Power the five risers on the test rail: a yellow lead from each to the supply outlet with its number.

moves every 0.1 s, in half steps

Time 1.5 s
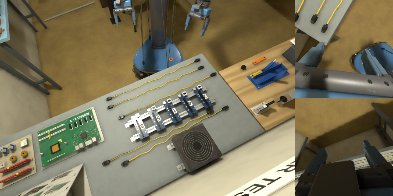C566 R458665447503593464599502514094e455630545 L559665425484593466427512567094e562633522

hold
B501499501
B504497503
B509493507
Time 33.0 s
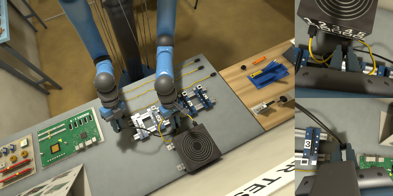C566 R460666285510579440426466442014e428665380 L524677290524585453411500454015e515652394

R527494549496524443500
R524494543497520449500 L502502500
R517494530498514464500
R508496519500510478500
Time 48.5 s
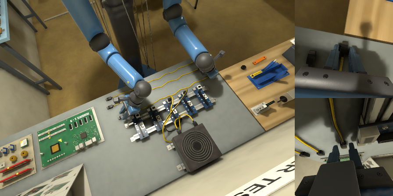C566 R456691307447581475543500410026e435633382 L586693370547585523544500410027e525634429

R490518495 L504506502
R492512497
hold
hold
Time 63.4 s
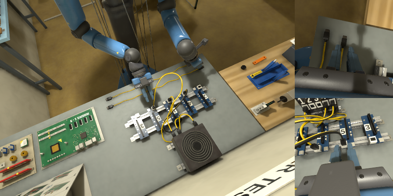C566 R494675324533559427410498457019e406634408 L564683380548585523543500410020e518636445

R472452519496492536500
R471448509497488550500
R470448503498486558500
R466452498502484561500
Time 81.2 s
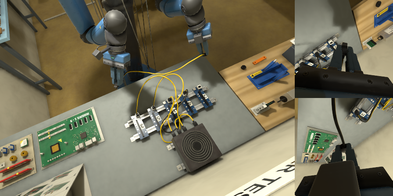C566 R464638326488584446593490464014e422636398 L561648367539586468589456489015e515635452

R615502456510472503500 L498558421449468527500
R613502458510472505500 L497570431451468527500
R611506457510472505500 L498574445455470527500
R609516457510472505500 L498572458459474526500
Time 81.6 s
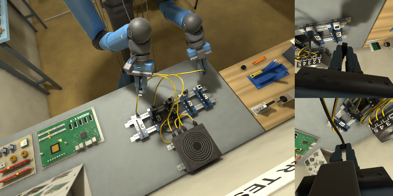C566 R490639316495587451599497484014e440633384 L560662351533578447594477525015e514635455

R603532459508472505500 L499564472465478522500
R597548462502470502500 L499552486474482519500
R590562467498468500500 L498538498483488512500
R588574469496468498500 L498524502489494507500
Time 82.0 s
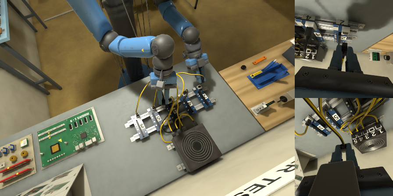C566 R512648307503588453600500507014e450628378 L561673347531570436591497541015e512635458

R588578469494470497500 L498510502494498503500
R586578469494470497500 L500504502
R578578470494470497500
R565572473494474497500
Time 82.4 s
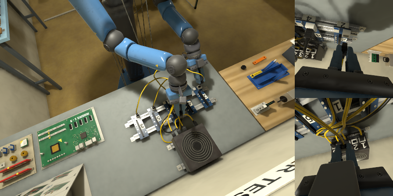C566 R530665300515586452596500530014e457624374 L561675347530569434591500542015e512634459

R546562479496478498500
R528552487496484498500
R511538491498490498500
R503522494498494498500
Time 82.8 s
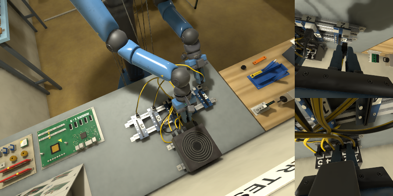C566 R538677297522585452591500542014e460622371 L561675347530569434591500542015e512634459

R498510498
hold
hold
hold
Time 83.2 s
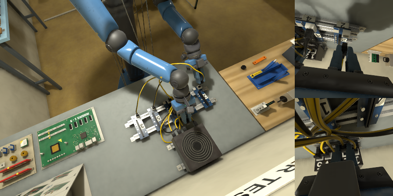C566 R538678296523585452590500543014e460622371 L561675347530569434591500542015e512634459

hold
hold
R503500494 L500504500
R505500488 L500512500500498500500
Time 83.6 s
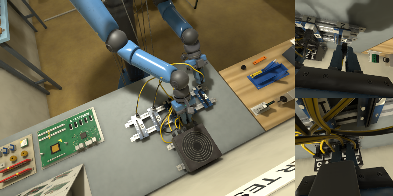C566 R538678296523585452591500542014e460622371 L561676347531569434591500542015e512634459

R508498483500498500500 L500518500500498502500
R508500479 L498520500
R508498481 L500518500
R505500487 L500514500
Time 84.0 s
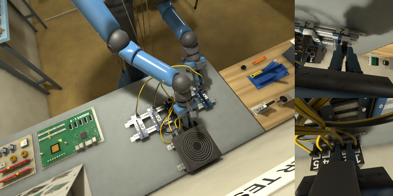C566 R540678291523585452590500543014e463619367 L561680347530569434590501543015e512634459

R507500489 L500514500
R508498485 L500516500502500500500
R510500481496500498500 L500520500
R513500475 L500526498506500503500
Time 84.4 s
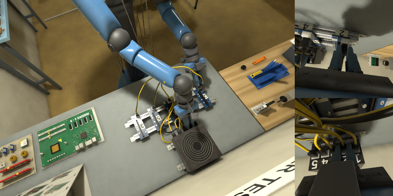C566 R541678290523585452590500543014e465617365 L561681347531568434590500543015e512635459

R513500473 L500528498
R513502471494500497500 L500528498
R511502475
R510500479496500498500
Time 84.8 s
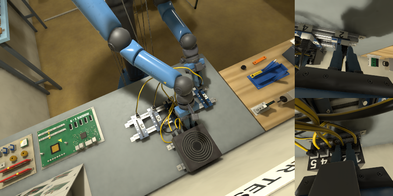C566 R541678289523585452590500543014e466615364 L561682347531568434590500543015e513635458

R507500487498500498500 L500516500506500503500
R503500494500500500500 L500506500502500502500
R500500500 L500500500
R498500502 L500496500
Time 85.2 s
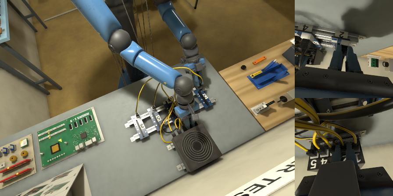C566 R541678289523585452590500543014e465617365 L561682347531569434590501543015e512635459

R498500502
hold
hold
R498500502502500500510 L500496498500500498510
R498500504502500500505 L500496500500500498505
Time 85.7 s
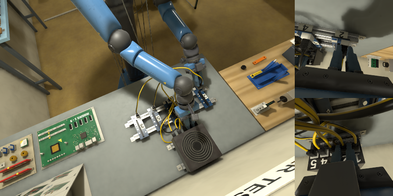C566 R541678289523585452590500543014e465617365 L561682347531569435590500543015e512635459

L500496500498500500500
hold
R500498500
L498500502
